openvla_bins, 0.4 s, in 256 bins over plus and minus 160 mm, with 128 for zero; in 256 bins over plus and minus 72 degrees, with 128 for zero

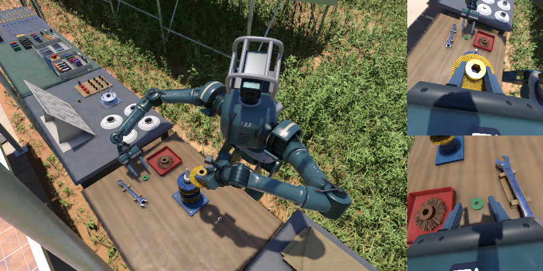R -330 184 1228, 58 81 10, -67 54 -51, 58. L -6 148 911, -57 9 82, 65 -55 51, 41. Base. Camera 1836, -2 -70 -72

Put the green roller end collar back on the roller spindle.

138 153 140 128 128 128 134 91 106 153 129 128 128 72 128 128 128
